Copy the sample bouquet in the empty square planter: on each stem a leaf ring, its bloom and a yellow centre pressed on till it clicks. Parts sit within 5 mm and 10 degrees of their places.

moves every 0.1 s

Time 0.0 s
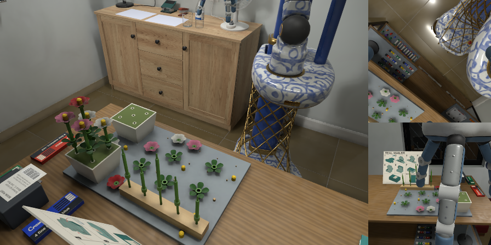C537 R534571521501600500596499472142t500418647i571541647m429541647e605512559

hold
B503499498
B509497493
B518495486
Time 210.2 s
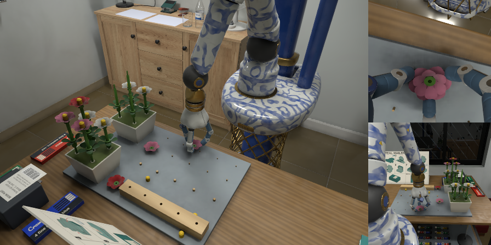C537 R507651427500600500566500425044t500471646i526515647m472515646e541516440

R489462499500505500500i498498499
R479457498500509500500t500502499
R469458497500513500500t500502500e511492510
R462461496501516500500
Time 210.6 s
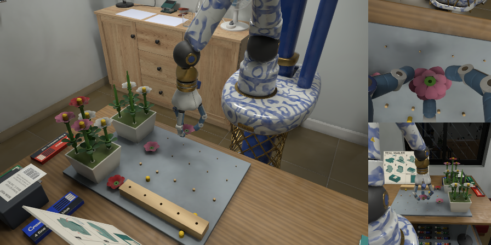C537 R498634426500600499556499417045t500470646i526515647m473516646e548510447

R459465495501518500500m502499500
R457466496500519500500
R458467499500519500500i498499499
R459466501500519500500t500502499
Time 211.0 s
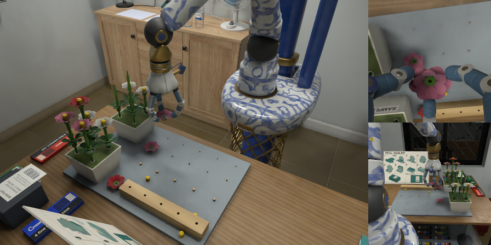C537 R480618425501600500531499405045t500470647i526515647m472516647e545512446

R459466505500519501500
R460466510500519501500
R462466514501519500500
R463467517500519500500
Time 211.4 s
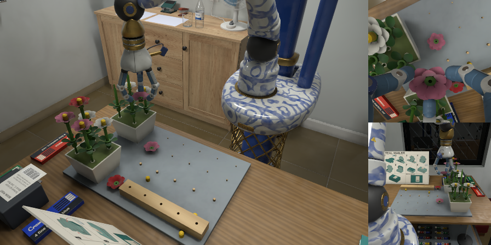C537 R463603429501600500503500400045t500470647i526516646m472516647e539515444

R464467521500519501500
R466467524500519500500e478511499
R469469523500517500500e477512500
R471473521500515500500e477512503
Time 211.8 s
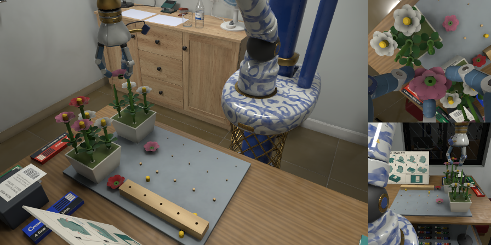C537 R449589438501600500476500403045t500470646i526516646m472516647e529519444

R476478519500513500500
R481485516500511501500
R484496513500509501500
R486507511500507500500
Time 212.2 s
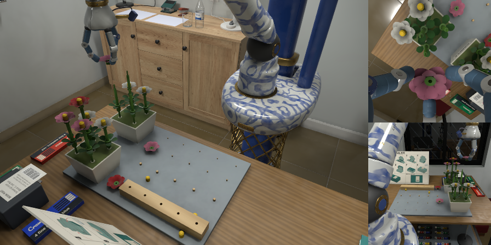C537 R440582445500600500460500409045t500470646i526516646m472516647e521523446

R491517506500504500500
R497520502
R501512500
hold
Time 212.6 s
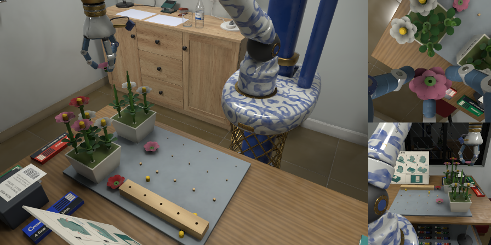C537 R438589447501600500456500410045t500470646i526516646m472516647e519525446

R500500500
hold
R501501500
R504507501
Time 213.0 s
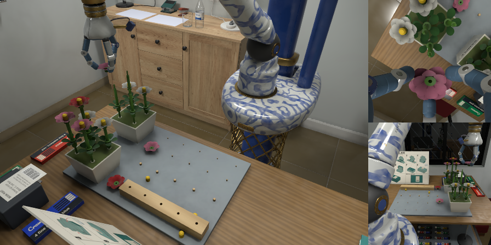C537 R438590447500600500456500410045t500470646i526516646m472516647e519525446

R507513501
R509517501
R508519501
R505517501
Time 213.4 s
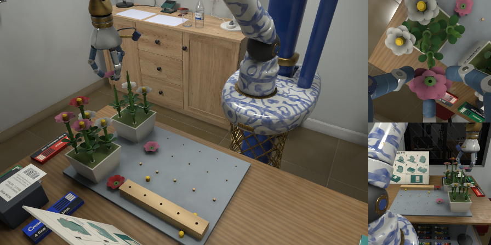C537 R441597447500600500456500410045t500470646i526516646m472516647e522523445

R502514501
R500508500
hold
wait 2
R500500500
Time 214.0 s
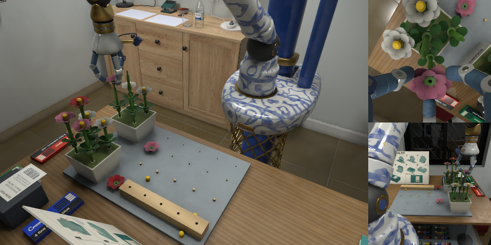C537 R442600447500600500456500410045t500470646i526516646m472516647e522524444

R499501500e499503496
R498502500
R498503499
R499503500
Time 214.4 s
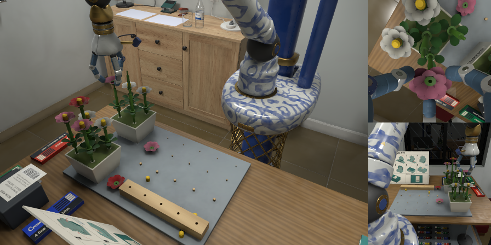C537 R441601447500600500456500410045t500470646i526516646m472516647e521525443

R500503500
R500503500
R500504499
R501504499
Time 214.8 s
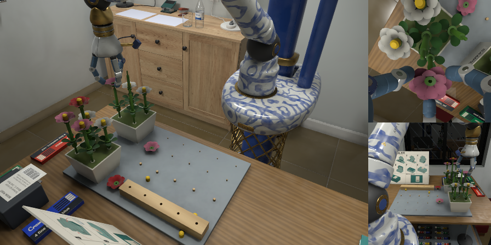C537 R441603447500600500456500410045t500470646i526516646m472516647e521525443

R501504499
R501504499
R501505500
R500503500
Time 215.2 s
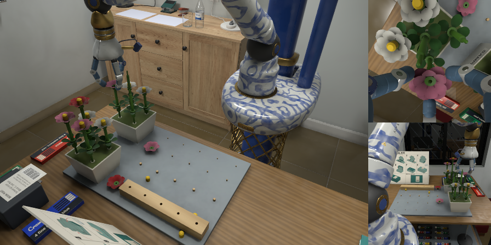C537 R441605447500600500456500410045t500470646i526516646m472516647e521526442

R500501500
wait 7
R500499500t500501500
Ri499500500m501500500
Rt500499500i501500500m499500500
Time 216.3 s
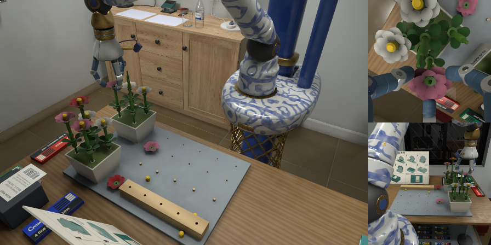C537 R441605447500600500456500410046t500470647i526516646m472516647e521526442

Ri501501500m499501500
Rt500498500i502501500m498501500
Rt500497500i502501500m498501500
Rt500497500
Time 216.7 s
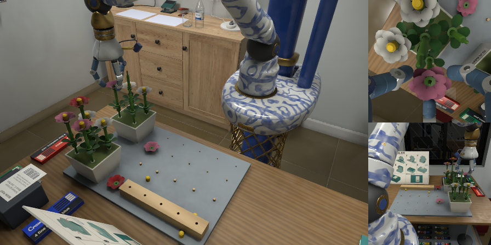C537 R441605447500600500456500410050t500468647i528517646m470517647e521526442

R500497500
R500487500t500499500i501500500
R500476500m501500500
R502466496
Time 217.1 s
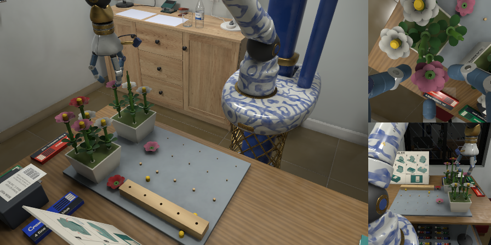C537 R441599447500600500456500410053t500466647i529517646m470517647e522524443

R505462491
R511474480
R516491469
R519508462
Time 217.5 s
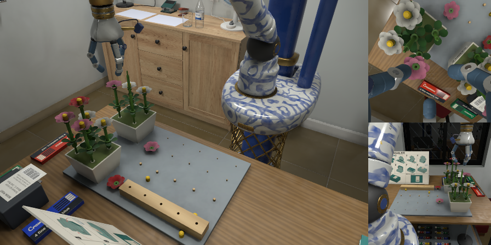C537 R446589438500600500456500410052t500466647i529517646m470517647e527521443

R520520462e515501483
R519525462
R520526461
R520526461
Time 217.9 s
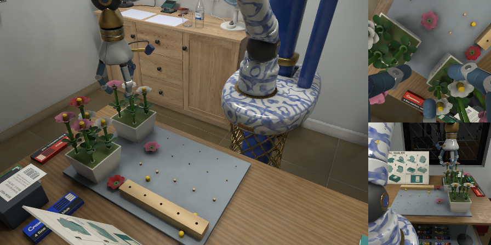C537 R454599421500600500456501410052t500466647i529517646m470517647e533522436

R520526461
R521527460
R521527461
R519530464e509512480
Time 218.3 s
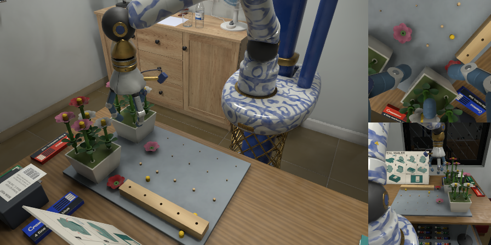C537 R463611403501600501456501410052t500466647i529517646m470517647e537525428

R517534468e507515479
R513540474e503516482
R509545482e498518484
R505548490e495519485
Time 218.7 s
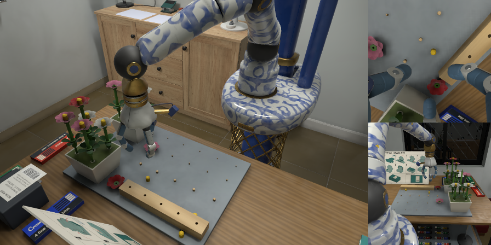C537 R469629392501600501456501410052t500466647i529517646m470517647e538533419

R502547497e492519488
R501539500e492516492
R500526501e494511495
R500513501
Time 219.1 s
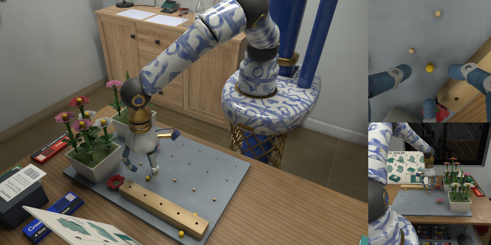C537 R470646391501600501456501410052t500466647i529517646m470517647e535541415

R500504500
hold
hold
R500504500t500503500i498499500m503498500
